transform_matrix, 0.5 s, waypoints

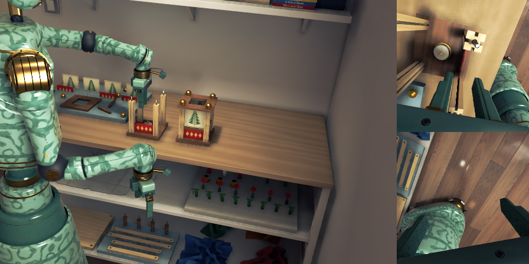R 371 -297 721, 0 0 -100, 0 -100 0, 110. L 507 79 942, 1 -1 -100, -63 -78 0, 30. Base. Camera -17 -1366 1625, 43 77 -47, 89 -46 6
right matrix: 1.000 0.000 -0.001 0.371 0.000 -1.000 0.001 -0.297 -0.001 -0.001 -1.000 0.721; gripper: 0.110
left matrix: 0.779 -0.627 0.006 0.507 -0.627 -0.779 -0.006 0.079 0.008 0.000 -1.000 0.942; gripper: 0.030
base: 0.000 0.000 0.000

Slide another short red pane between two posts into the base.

right matrix: 1.000 0.000 0.000 0.370 0.000 -1.000 0.000 -0.297 0.000 0.000 -1.000 0.722
left matrix: 0.774 -0.633 0.007 0.487 -0.633 -0.774 -0.005 0.134 0.008 0.000 -1.000 0.993
